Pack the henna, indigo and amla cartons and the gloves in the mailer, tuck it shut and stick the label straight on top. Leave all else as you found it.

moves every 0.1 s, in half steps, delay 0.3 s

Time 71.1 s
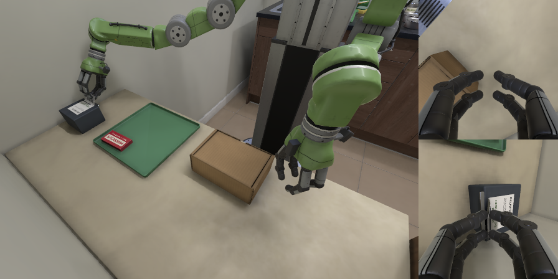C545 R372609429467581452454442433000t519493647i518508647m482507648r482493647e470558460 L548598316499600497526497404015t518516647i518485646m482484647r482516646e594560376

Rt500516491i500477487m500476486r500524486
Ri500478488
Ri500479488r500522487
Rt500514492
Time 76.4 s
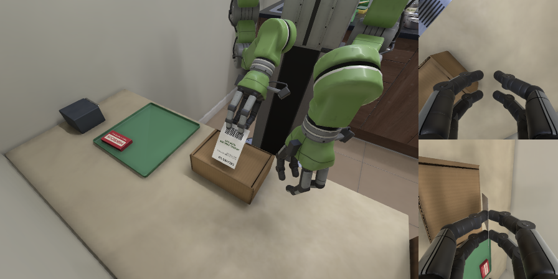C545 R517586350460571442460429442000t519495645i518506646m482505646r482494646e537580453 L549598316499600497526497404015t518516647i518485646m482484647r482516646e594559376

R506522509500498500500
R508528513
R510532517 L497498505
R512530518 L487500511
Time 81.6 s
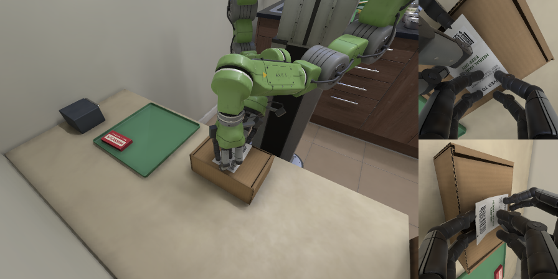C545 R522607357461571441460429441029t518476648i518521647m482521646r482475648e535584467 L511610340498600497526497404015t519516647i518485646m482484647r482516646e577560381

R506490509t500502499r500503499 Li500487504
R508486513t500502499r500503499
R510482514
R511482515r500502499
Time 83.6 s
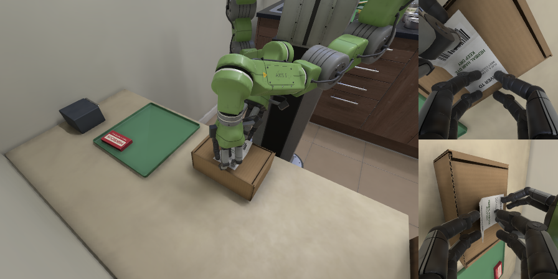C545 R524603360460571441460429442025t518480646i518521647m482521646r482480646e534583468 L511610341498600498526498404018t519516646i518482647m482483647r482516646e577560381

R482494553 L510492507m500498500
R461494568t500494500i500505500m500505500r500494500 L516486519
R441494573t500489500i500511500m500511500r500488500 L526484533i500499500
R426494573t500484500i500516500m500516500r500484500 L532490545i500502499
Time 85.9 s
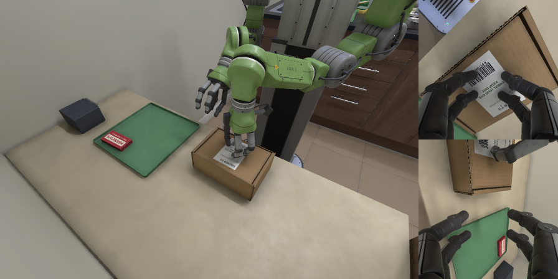C545 R497601390460571441460429442060t518462646i518538647m482538647r482462646e549576496 L520610353499600497527497404051t518534646i518466646m482467646r482533647e588563390

L579462455
L584464454
L585462453m500502500
L582464453i500501500
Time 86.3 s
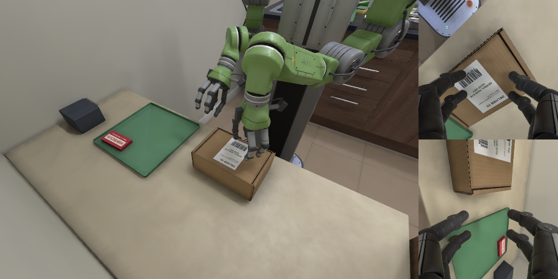C545 R497601390460571441460429442060t518462646i518538647m482538646r482462646e549575496 L533601346498600497527497404062t518538647i518460646m482460646r482539647e595560390

L580464454e525490493
L569470461e519492494
L551478470e512494494
L532486483
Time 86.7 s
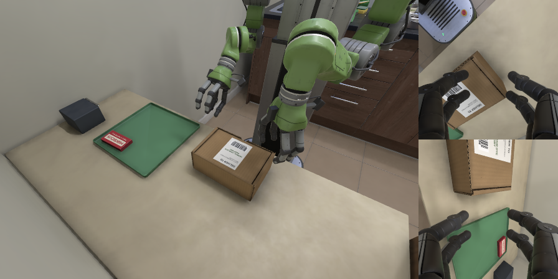C545 R497601390460571441460429442060t518462646i518538647m482538646r482462646e549576496 L548594338498600497527498404060t518538647i518461647m482462647r482538647e602558390

L515494493
hold
hold
L499500502
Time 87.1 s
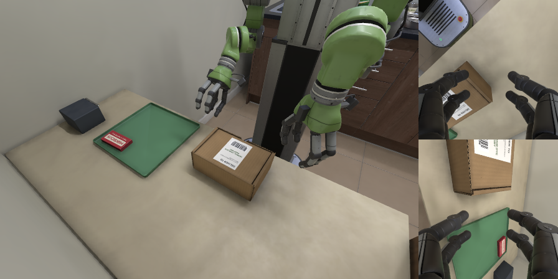C545 R497601390460571441460429442060t518462646i518538647m482538647r482462646e549576496 L557590332498600497527497404060t518538647i518462647m482462647r482538647e604557389

hold
hold
hold
hold
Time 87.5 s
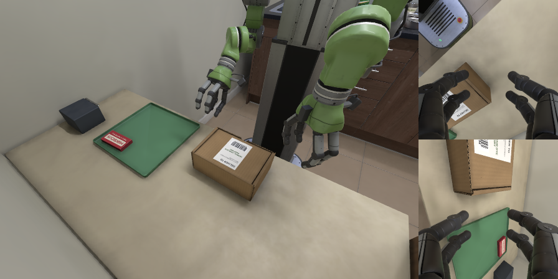C545 R497601390460571441460429442060t518462646i518538647m482538647r482462646e549576496 L557590332499600497527497404060t518538647i518462647m482462647r482538647e603556389

hold
hold
hold
hold
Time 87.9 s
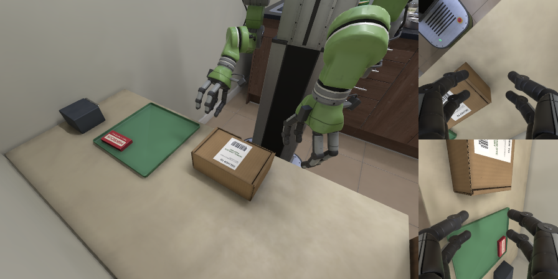C545 R497601390460571441460429442060t518462646i518538647m482538647r482462646e549576496 L557590332499600497527497404060t518538647i518462647m482462647r482538647e603556389

hold
hold
hold
hold
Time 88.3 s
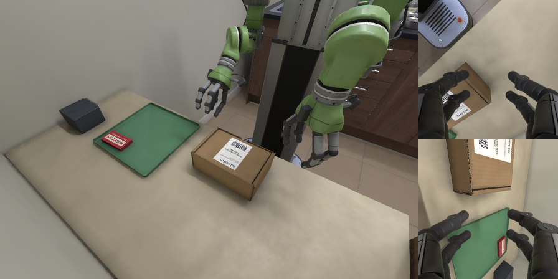C545 R497601390460571441460429442060t518462646i518538647m482538646r482462646e549576496 L557590332499600497527497404060t518538647i518462647m482462647r482538647e603556389

done
